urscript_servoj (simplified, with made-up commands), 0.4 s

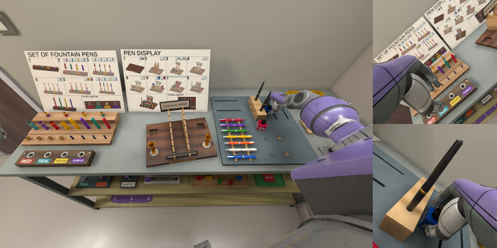R joints 30 56 -13 48 77 -29 -23, 469 -624 46, 17 -5 -98, 94 -29 17, 30, tips 16 25 124, 23 70 125, 6 70 125, -10 40 63. L joints 96 80 -84 98 98 -53 -15, 472 366 267, 0 0 -100, -86 50 0, 28, tips 15 -25 124, 24 -68 125, 6 -68 125, -10 -40 66. Torso joints 519. Base. Head -21 50. Camera 99 -28 590, 60 -23 -77, -36 -93 0
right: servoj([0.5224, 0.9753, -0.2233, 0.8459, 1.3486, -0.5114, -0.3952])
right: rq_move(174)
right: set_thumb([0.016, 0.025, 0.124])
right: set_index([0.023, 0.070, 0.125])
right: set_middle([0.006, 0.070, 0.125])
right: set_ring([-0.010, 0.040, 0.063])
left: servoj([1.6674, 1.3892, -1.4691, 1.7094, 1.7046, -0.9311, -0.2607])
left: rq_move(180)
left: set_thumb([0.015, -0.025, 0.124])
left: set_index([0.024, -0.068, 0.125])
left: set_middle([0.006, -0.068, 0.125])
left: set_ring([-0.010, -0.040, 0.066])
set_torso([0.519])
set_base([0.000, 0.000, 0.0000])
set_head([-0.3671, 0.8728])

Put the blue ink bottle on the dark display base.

right: servoj([0.4458, 1.0935, -0.2043, 1.0287, 1.2806, -0.5665, -0.1832])
right: rq_move(215)
right: set_thumb([0.017, 0.049, 0.116])
right: set_index([0.022, 0.056, 0.122])
right: set_middle([0.006, 0.056, 0.121])
right: set_ring([-0.010, 0.041, 0.058])
left: set_ring([-0.010, -0.040, 0.067])
set_head([-0.3658, 0.8712])
